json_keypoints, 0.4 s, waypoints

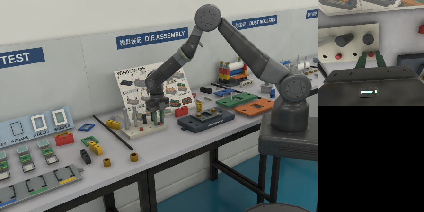R 645 36 34, 0 0 -100, -58 -82 0, 28. Base. Camera 127 1200 600, 38 -86 -35, -92 -38 -7
{"arm": {"points": [645.0, 35.4, 153.7, 658.9, 55.6, 33.8, 631.0, 16.2, 33.7]}, "base": [0.0, 0.0, 0.000]}

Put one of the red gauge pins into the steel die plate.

{"arm": {"points": [644.8, 35.3, 153.7, 650.8, 44.1, 33.8, 639.0, 27.6, 33.7]}, "base": [0.1, -0.1, 0.000]}
